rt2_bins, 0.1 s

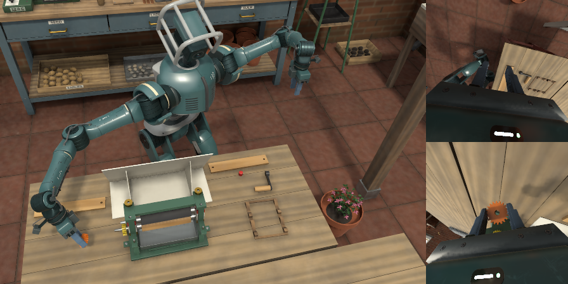R 277 -719 114, 46 21 -86, -88 20 -42, 41. L 377 330 315, 0 0 -100, 87 -49 0, 38. Base. Camera 1053 -898 1372, -47 50 -73, 69 72 5

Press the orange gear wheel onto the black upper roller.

0 135 143 137 150 116 127 182 128 128 128 128 128 128 167 128 128 128
